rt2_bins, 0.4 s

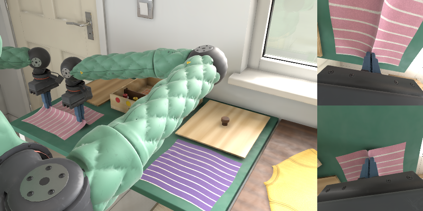R 549 215 32, 0 0 -100, -100 0 0, 2. L 550 408 31, 0 0 -100, -100 0 0, 2. Base. Camera -142 -595 671, 73 47 -50, 54 -84 0

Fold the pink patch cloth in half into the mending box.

0 128 128 158 128 128 128 252 128 128 158 128 128 128 245 128 128 128
